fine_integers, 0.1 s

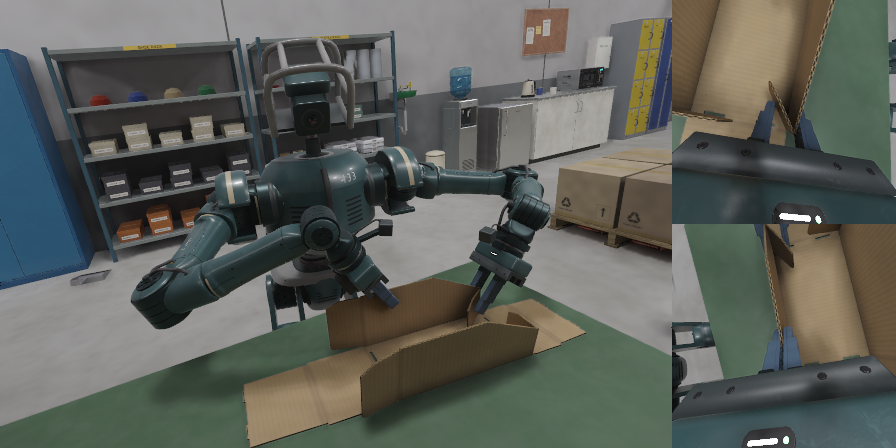R 384 46 92, -3 57 -82, 100 5 0, 2. L 387 229 38, 3 -57 -82, -100 -4 -1, 27. Base. Camera 962 -172 475, -92 21 -34, 25 96 -10
38416,4606,9162,-18267,-19176,-5665,199,38711,22912,3786,19202,-18434,6134,2668,0,0,0

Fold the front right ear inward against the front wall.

38396,4682,9069,-18228,-19173,-5643,0,39285,25409,5486,19221,-18419,6136,3667,-13,-1,2
